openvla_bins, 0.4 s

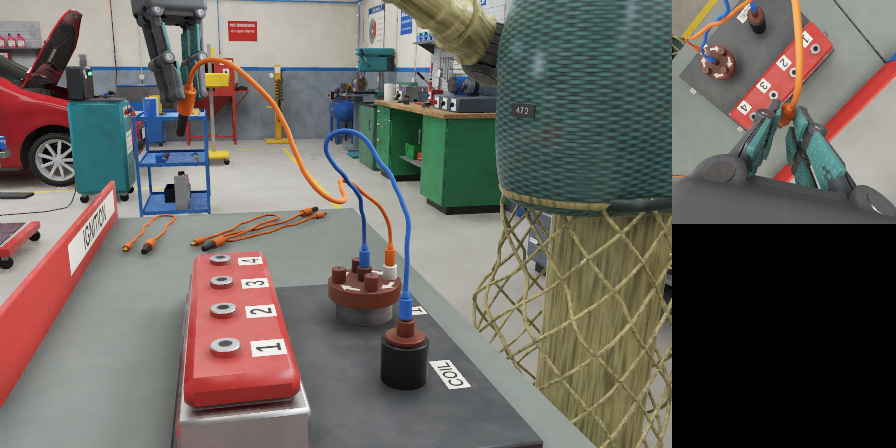R -195 -173 750, 13 99 9, -79 16 -60, 18. Base. Camera 384, 0 -97 -25

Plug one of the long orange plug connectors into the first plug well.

151 170 72 95 158 113 0 128 128 128
